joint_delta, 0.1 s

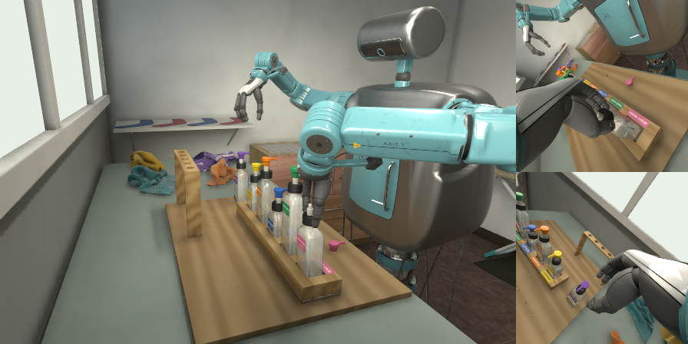R joints 126 90 -86 120 107 -79 20, 391 -342 312, -6 19 -98, 95 32 0, 44, tips 15 17 124, 24 77 125, 6 76 126. L joints 107 55 -98 99 130 -73 -70, 437 204 175, 0 0 -100, 31 95 0, 24, tips 16 -27 124, 24 -64 125, 6 -68 125. Torso joints 299. Base. Camera 749 745 447, -32 -90 -28, -94 33 2

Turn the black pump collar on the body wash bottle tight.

R499501499500500502499499t500500500m500500500 L483401511395524329266485t499483495i499506498m500510497 T501 B500500500
